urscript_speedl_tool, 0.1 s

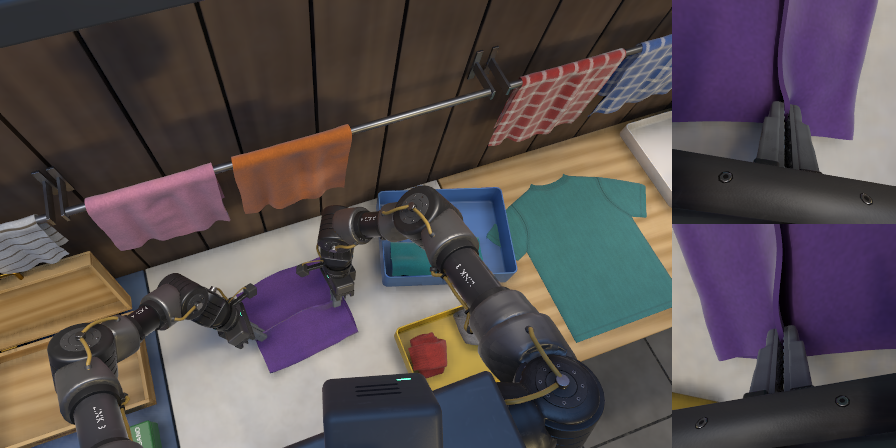R 5 1256 357, -2 92 -38, -39 34 86, 3. L -184 1256 269, 50 86 -12, 39 -34 -86, 3. Camera 1284, 0 91 42, 100 0 0

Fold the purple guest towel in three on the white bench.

speedl(in_tool([0.000, -0.001, 0.000, -0.05, -0.02, 0.00]), a=5) # right
rq_move(255) # right
speedl(in_tool([0.000, 0.000, 0.000, 0.04, 0.02, 0.02]), a=5) # left
rq_move(253) # left
